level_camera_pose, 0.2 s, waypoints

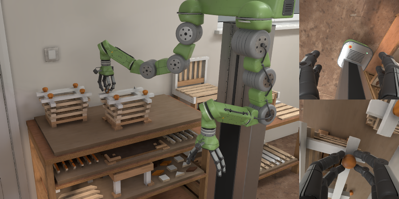R -258 542 1760, 0 100 0, -74 0 67, 18, tips 19 -16 147, 18 18 147, -18 19 147, -18 -18 147. L 242 682 1115, 0 100 0, -77 0 63, 126, tips 18 74 147, 18 -74 147, -18 -74 147, -18 74 147. Base. Camera 770, 0 33 95, 100 -1 0
R435636690500600500426500567018t500500500i500500500m500500500r500500500 L560670529500600500423500563126t500500500i500500500m500500500r500500500 B500500500

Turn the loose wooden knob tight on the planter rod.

R435636690500600499404500526025t500495500i500502500m500502500r500496500
